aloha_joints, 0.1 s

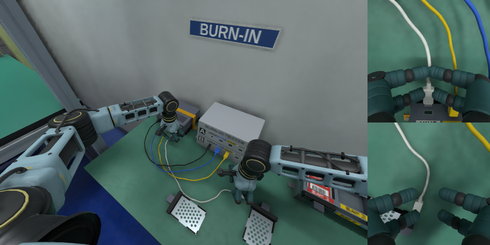R joints 93 30 -114 110 85 -68 63, 398 -76 28, 0 0 -100, 95 30 0, 26, tips 19 -22 109, 19 20 108, -19 21 108, -19 -21 108. L joints 67 46 -77 84 75 -85 -64, 527 254 29, 0 0 -100, 20 98 0, 0, tips 19 5 108, 19 -6 107, -19 -12 107, -19 12 107. Torso joints 721. Base. Camera 131 31 575, 67 26 -70, 37 -93 0
[1.173, 0.802, -1.336, 1.472, 1.302, -1.485, -1.123, 0.00, 0.019, 0.005, 0.108, 0.019, -0.006, 0.107, -0.019, -0.012, 0.107, -0.019, 0.012, 0.107, 1.632, 0.524, -1.984, 1.923, 1.487, -1.191, 1.102, 0.23, 0.019, -0.022, 0.109, 0.019, 0.020, 0.108, -0.019, 0.021, 0.108, -0.019, -0.021, 0.108, 0.721, 0.000, 0.000, 0.000]

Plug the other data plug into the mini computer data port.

[1.173, 0.802, -1.336, 1.472, 1.301, -1.485, -1.123, 0.00, 0.019, -0.010, 0.092, 0.019, 0.016, 0.082, -0.019, 0.010, 0.083, -0.019, -0.011, 0.083, 1.629, 0.561, -1.982, 1.959, 1.470, -1.198, 1.306, 0.25, 0.019, -0.022, 0.110, 0.019, 0.022, 0.110, -0.019, 0.022, 0.109, -0.019, -0.022, 0.109, 0.721, 0.000, 0.000, 0.000]
